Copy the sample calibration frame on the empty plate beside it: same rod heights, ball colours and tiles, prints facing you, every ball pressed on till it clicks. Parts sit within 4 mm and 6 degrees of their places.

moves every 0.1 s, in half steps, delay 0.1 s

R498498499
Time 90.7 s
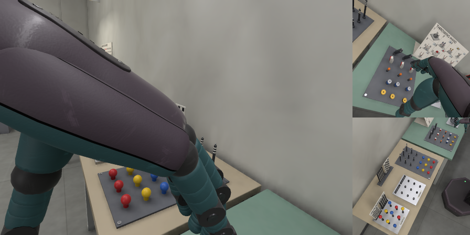C516 R489527279500600500592500539096t515488623i521606624m504606625r487607622l472604602e420401279

B501503500
B503511500
B505523500
B508535500
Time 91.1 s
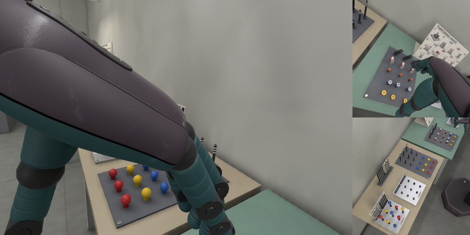C516 R488527282500600500592500539096t515488623i521606624m504606625r487607622l472604602e419401283

B511545500
B513553500
B515560500
R498500499 B516565500
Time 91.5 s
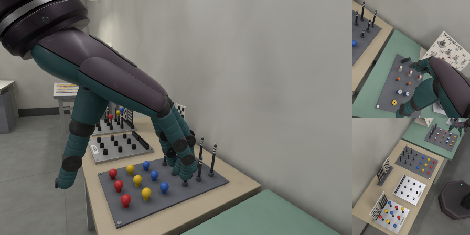C516 R484527304500600500592500539096t515488623i521606624m504606625r487607622l472604602e415401304

B517567500
B516568500
B516566500
B515563500
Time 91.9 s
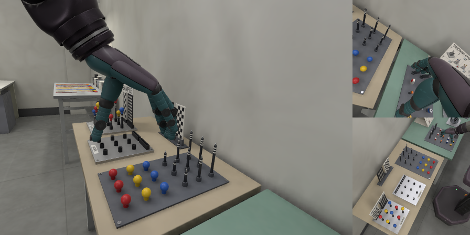C516 R480527333500600500592500539096t515488623i521606624m504606625r487607622l472604602e410401333

B514557500
B512550500
B510540500
B507530500
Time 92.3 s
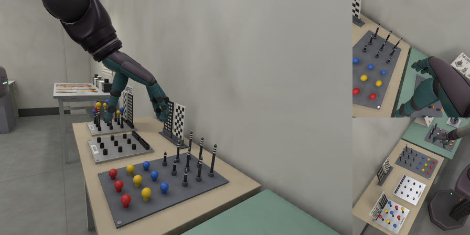C516 R476527355500600500592500539096t515488623i521606624m504606625r487607622l472604602e407401354

B504519499
hold
hold
hold
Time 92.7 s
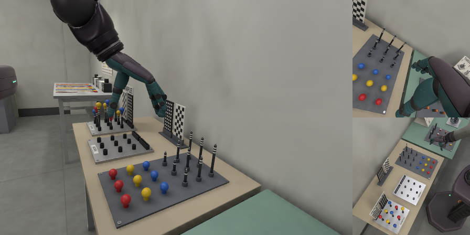C516 R475527359500600500592500539096t515488623i521606624m504606625r487607622l472604602e406401359

hold
hold
hold
hold
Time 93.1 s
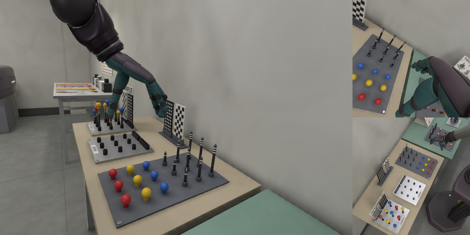C516 R475527359500600500592500539096t515488623i521606624m504606625r487607622l472604602e406401359

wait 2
Rr500498500
Ri501500500m501500500r500475500l501490505
Ri502500500m502500500r501445484l504460505
Rr502440459l507437484
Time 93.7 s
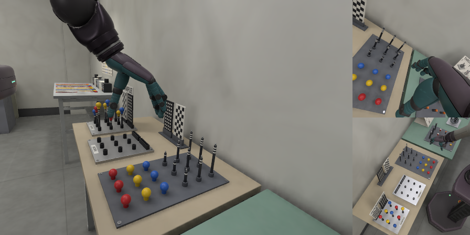C516 R475527359500600500592500539096t515488623i522605624m505606625r488580621l473591608e406401359

Ri502500500r503460446l506447458
Rr501486460l503474456
Rr501498482l501496471
hold
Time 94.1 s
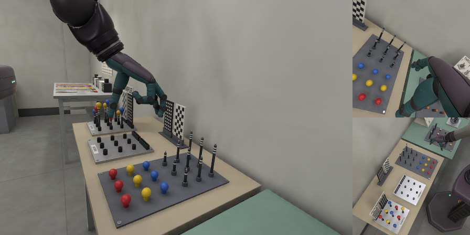C516 R475527359500600500592500539096t515488623i524605624m506606625r490540568l479539564e406401359

R499502502t500506501i500491501m500493500l500500495
R504512517t500512501i500485501m500488500r500500499
R510524537t500513501i500486501m500488500
R518540561t500513500i500489500m500488500
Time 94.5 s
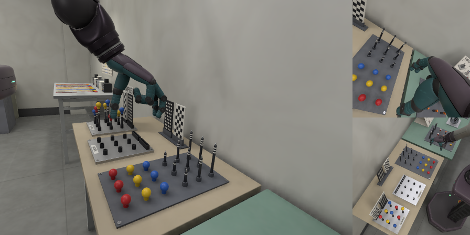C516 R476529361500600500592500539080t515498624i524592626m506596625r490540566l478539560e408402360

R525554580500498500500t500512500i500489500m500488500
R530566595500488500500t500513500i500489500m500488500
R533572601500476500500t500513500i500489500m501488500
R533574604501468498500t500512500i500488500m501488500
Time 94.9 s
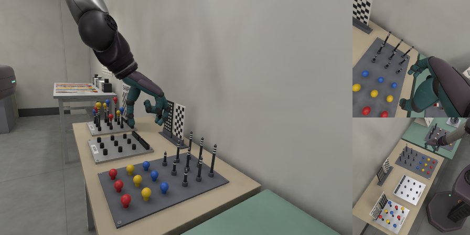C516 R481539376499600500590501544052t515513624i524579626m506582625r490540566l478539559e418410369

R532576606501466498500t500510500i500488500m500488500
R532578603501466498500t500509500i500488500m500488500
R532580603501466498500t500509500i500494500m500489500e559580556
R533582601501466498500t500508500i500495500m500495500
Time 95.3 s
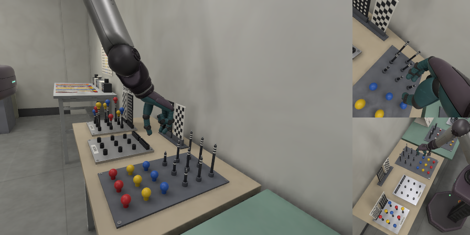C516 R487553394499600500579501562026t515525624i524565626m506567626r490540566l478539559e430422378

R530584598501466498500t500503500m500496500
R525578580501466498500t500499500m500499500
R518570561501470498500t500506499i499496499m500495499r500500499l501501499
R511552535501480498500t500502500i500500499m500499500r500501500l501500500
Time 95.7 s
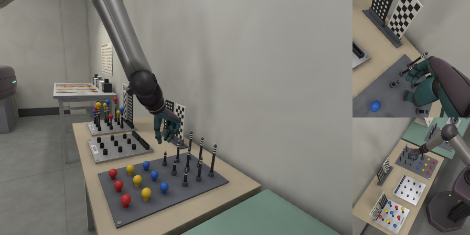C516 R492567409500600500565500576019t515528624i524562626m506563625r490540566l478539559e438436384

R505538518i500501500
Rm500502500r500500501
hold
R498500499500500500500
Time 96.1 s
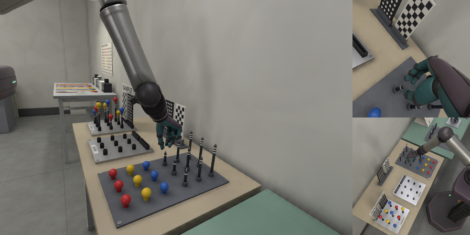C516 R493572412500600500562500579018t515530624i524564626m506563625r490540566l479539560e441441385

hold
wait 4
R498498496
hold
hold
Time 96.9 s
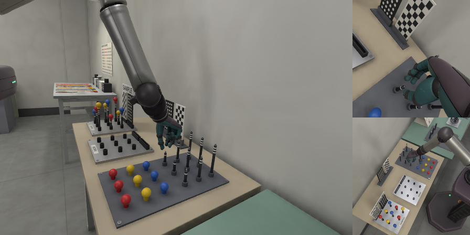C516 R493572412500600500562500579018t515530624i524564626m506563625r490540566l479539560e441441385

R499498497
R499498497
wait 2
R498514499
R498540499t500502500i500498500m500499500
R498556499t500504499i500497499r500500499
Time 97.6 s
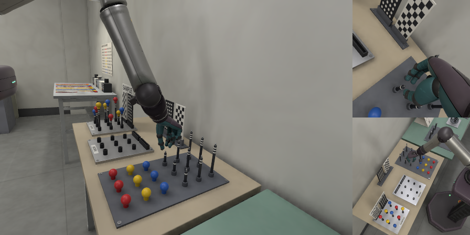C516 R493574412500600500562500579018t515530624i524563626m506563625r490540566l479539560e442443386

R498554499t501507498i500496499m500497499r500500497l500500498
R500536500t500503500i500498500m500499500r500500499l500501500
Rt500504499i499498499m500498499r500501498l500501498
Rr500500497l500500498
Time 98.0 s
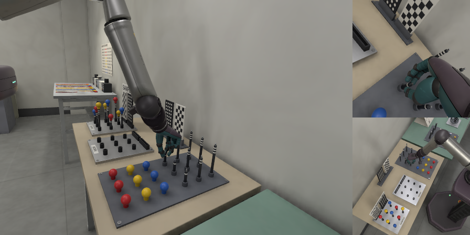C516 R493582412500600500562500579010t515535624i524560625m506561625r490540565l479539559e444449387

R499498497t500498501i500500501m500500501r500500501l500500501
Rt500500501i501499501m500497501
Rt500501501i501498501
Rt500504500i500494500m500495500l500500501
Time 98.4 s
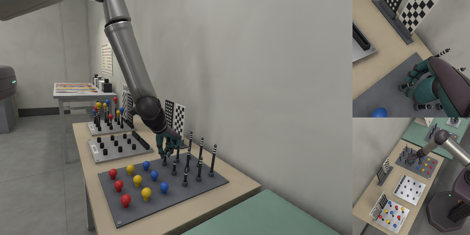C516 R493582412500600500561500579007t515536624i524558625m506559625r490540565l479539559e444449387

Rt500504500i500495500m500495500
Rt500504500i500494500m500495500
Rt500501499i500498499m500499499
Rt500506497i499497498m500498498r500500498l500500498
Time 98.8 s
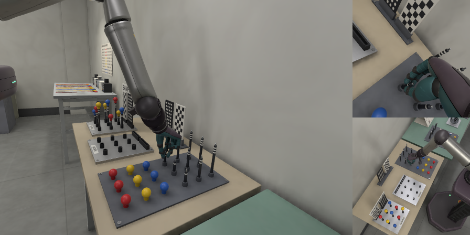C516 R493582412500600500562500579002t515537625i524554626m507556626r490540566l479539560e444449387

Rt501507497r500500497l501500497
Rt501508498i499497499m499497499
Rt501506499r500500497l501501497
Rr500500497
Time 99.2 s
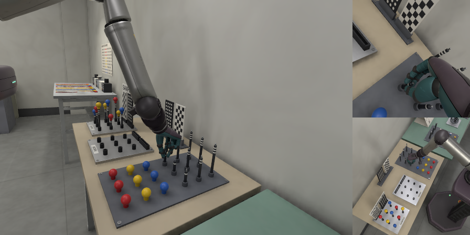C516 R493582412500600500562500579001t515539624i524554625m506556625r490540563l479539557e444449387

Ri499496499m500496499l500500498
Rr500501498l500500498
hold
R498488499t500504498i499498499m500497498l500501499
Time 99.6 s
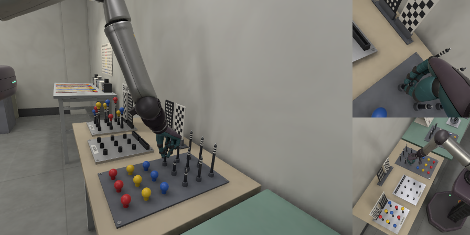C516 R493582412500600500562500579000t516539624i524554626m506555626r491541560l479540554e444449387

R498468499t499503499m500498499r499501499
R485448505r499500500l500500501
R463436514t499502500i500499500r500500501
R434438529m500499499r500500502l500499502
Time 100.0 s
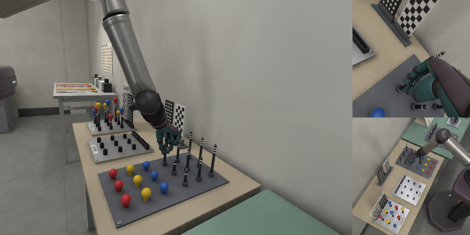C516 R491575413500600500562500579001t515538624i524554625m506556625r490541560l478540554e441443387

R410448540e439442540
R395460549r500500502e431450553
R389470552l501500501e425460562
R386476553e421466561
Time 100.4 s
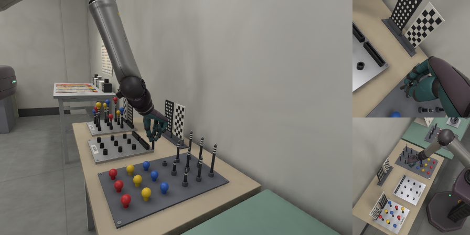C516 R475567421500600500562500579001t515538625i524554626m506556625r490541562l478540556e430433395

R384478552e416472561
R383482554e412476560
R383484554e409480558
R383486554r500500501l500500501e404484555
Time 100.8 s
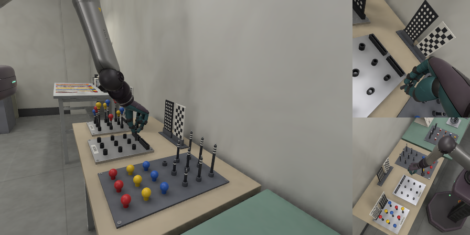C516 R455564430500600500562500579001t515538625i524554626m506556625r490541562l479540556e415428405

R384488552e400486550
R384490552e394490547
R383494554e392494543
R383498554e387500540
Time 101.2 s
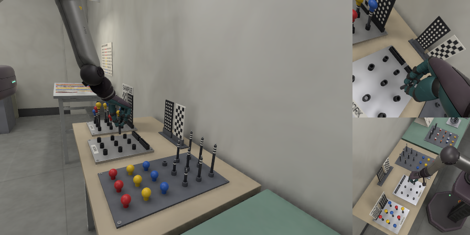C516 R435562440500600500562500579001t515538625i524554626m506556625r490541563l479540557e397426414

R383502554e385504536
R392506550e390512532
R407514543e405518527
R434520529e431524523
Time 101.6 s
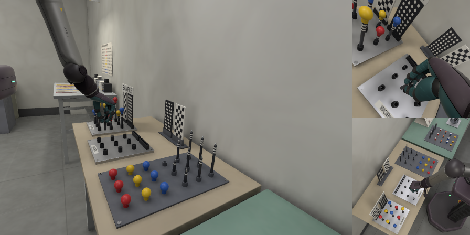C516 R417564449500600500562500579001t515538625i524554626m506556625r490541563l479540557e378428419

R462522516e461526520
R482518505e483520515
Re494512510
hold
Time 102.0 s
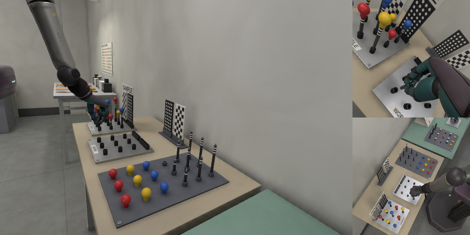C516 R412567452500600500562500579001t515538625i524554626m506556625r490541563l479540557e373431422

hold
R499502497
R499520497
R497540498
R497548498
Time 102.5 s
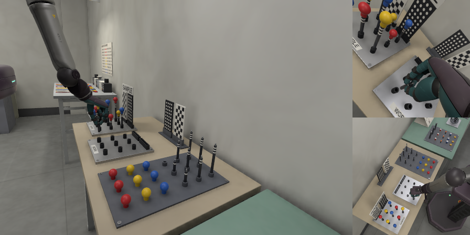C516 R412569452500600500562500579001t515538625i524554626m506556625r490541563l479540557e374434424

R497544498
R499538497
R500534496
R502528497
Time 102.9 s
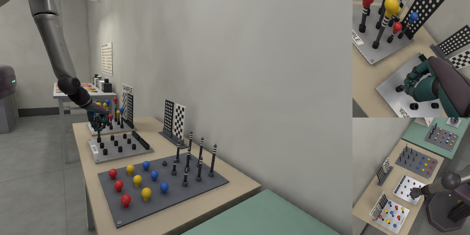C516 R411577452500600500562500579001t515538625i524554626m506556625r490541563l479540557e374441428

R499522497
R500512500
hold
R499500497
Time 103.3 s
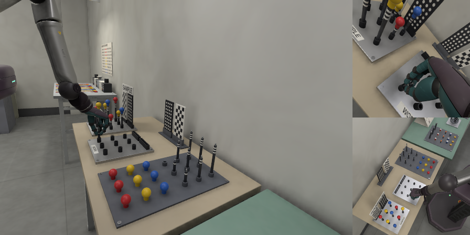C516 R411581452500600500562500579001t515538625i524554626m506556625r490541563l479540557e375444430

hold
hold
hold
Rt500502499m500499500
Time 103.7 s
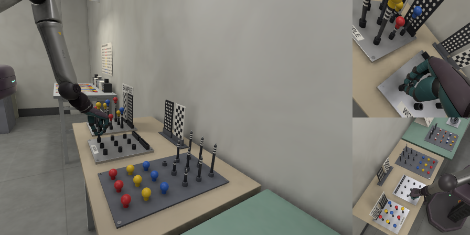C516 R411581452500600500562500579001t515538624i524554626m506556625r490541563l479540557e375444430

Rt500501500i500499500
Rt500499500i500501500m500501500
Rt500497500i500504500m500503500
Rt500495500i500506500m500506500
Rt500492500i500512500m500509500r500500501l500500501
Rt500494500i500507500m500505500r500500502
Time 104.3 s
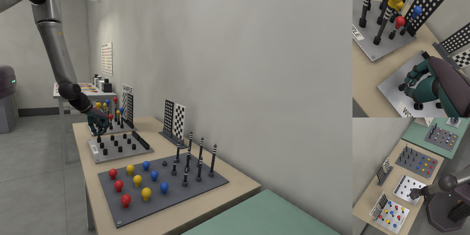C516 R411581452500600500562500579012t515533625i524560626m506561625r490541563l479540557e375444430

Rl500500502
Rt500499500
Ri500499500r500499501
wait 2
R499494497
R499478497l500499500
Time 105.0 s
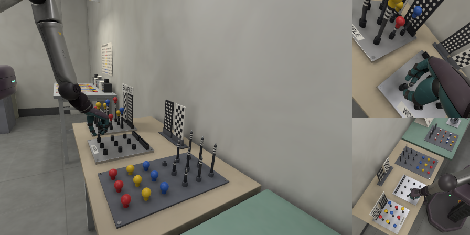C516 R411581452500600500562500579019t515530625i524563626m506564625r490540566l479540559e375444430

R503458495
R524444484e517448470
R551442468e541446465
R580452449500508500500
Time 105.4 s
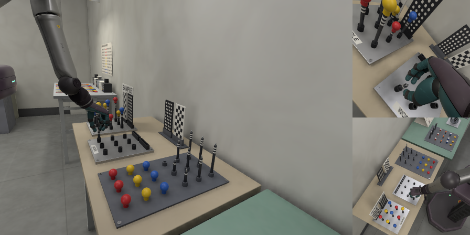C516 R415573450500600500561500579018t515530625i524563626m506564625r490540566l478539559e377436425

R598462439502516501500
R608474434502524501500
R611480430500526500500
R612486429500526500500
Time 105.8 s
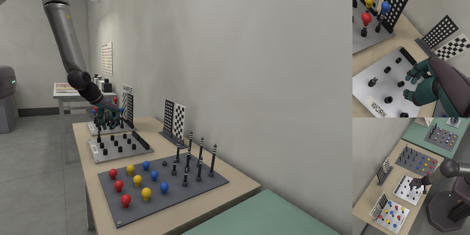C516 R432568439500600500570500571018t515530625i524563626m506564625r490540566l478539559e392431420

R612488429500526500500
R613490430500526500500
R612492432500526500500e572502465
R612494432500526500500
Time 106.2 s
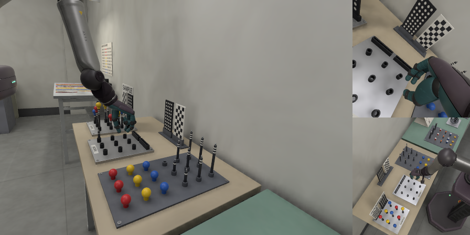C516 R452566427500600500580500560018t515530625i524563626m506564625r490540566l478539559e406430413

R611496430500526500500
R613496430501526498500
R613498427500526500500
R612502429498526499500
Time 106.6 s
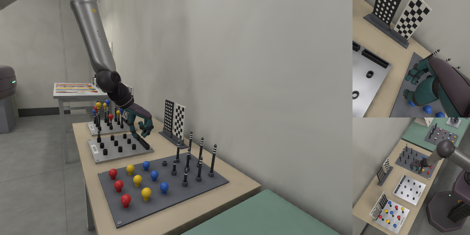C516 R471566416500600500588500547018t515530625i524563626m506564625r490540566l478539559e418432405

R612504429498526499500
R612508432501526498500
R609510432501526498500
R598516439501526498500
